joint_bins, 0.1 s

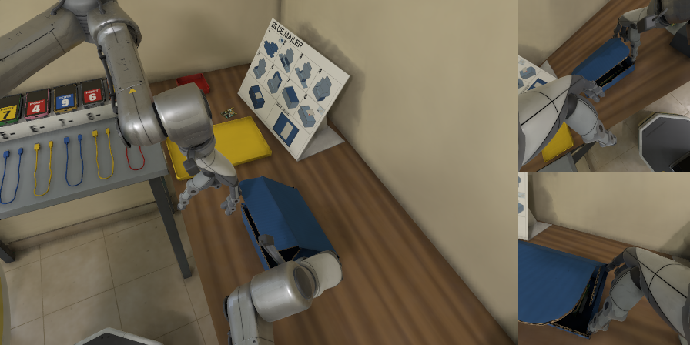R joints 40 51 -57 116 25 -63 95, 645 -146 87, 8 42 -91, 98 -20 -1, 74, tips 9 -12 132, 17 110 135, 7 47 80, -11 44 71. L joints 93 46 -82 126 86 -79 91, 489 28 219, -47 8 -88, -87 13 48, 84, tips 11 -8 136, 26 -110 133, 7 -107 136, -10 -42 74. Torso joints 707. Base. Camera 372 -407 795, 34 59 -74, 86 -50 -1

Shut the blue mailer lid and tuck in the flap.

128 128 128 128 128 128 128 145 128 128 128 128 128 128 128 128 128 128 128 128 128 128 128 128 128 128 128 122 133 107 116 128 120 122 128 114 121 125 91 136 128 128 128 128
